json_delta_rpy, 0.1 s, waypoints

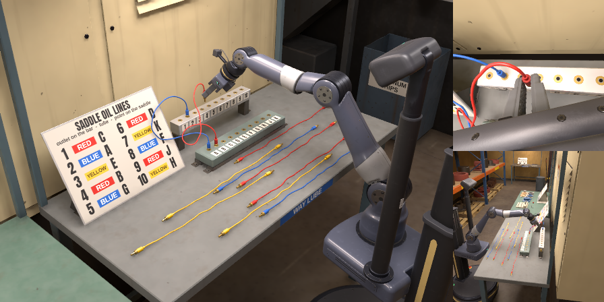R 743 228 1054, 58 34 -74, 50 -87 -1, 10. Base. Camera -729 1206 1937, 68 -49 -54, -59 -81 0

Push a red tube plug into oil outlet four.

{"arm": {"position": {"x": 24.7, "y": -2.3, "z": -26.8}, "rotation": {"roll": 1.4, "pitch": -2.5, "yaw": 11.0}, "grip": 0.00}, "base": {"forward": 0.5, "left": 0.9, "turn_left": 0.0}}
